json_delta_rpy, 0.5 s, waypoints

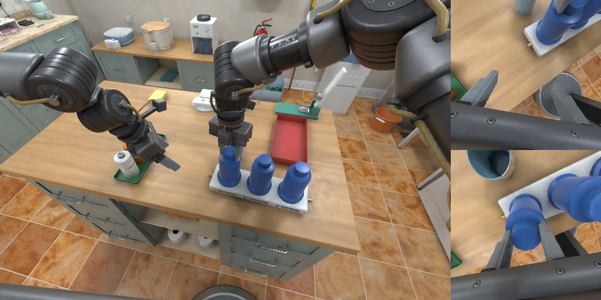R 519 27 178, 0 0 -100, -38 -93 0, 41. L 470 198 206, 24 -35 -91, -82 -57 0, 85. Base. Head 5 49. Camera 128 8 637, 65 6 -75, 9 -100 0

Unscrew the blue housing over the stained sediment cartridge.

{"right": {"position": {"x": 0.2, "y": -0.7, "z": -0.5}, "rotation": {"roll": 0.0, "pitch": -0.5, "yaw": 0.2}, "grip": 0.51}, "left": {"position": {"x": 0.0, "y": -0.5, "z": 0.2}}, "base": {"forward": 0.1, "left": 0.0, "turn_left": 0.0}}
